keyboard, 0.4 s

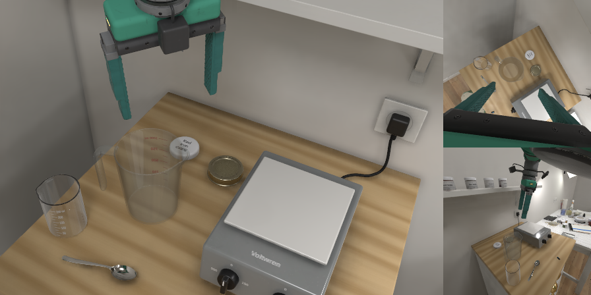R -56 402 541, 0 98 21, 91 -8 40, 118. Camera 1603, 3 68 73, 100 -5 0

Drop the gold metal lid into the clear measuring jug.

> d62 f58 w39 i10 q3 x18
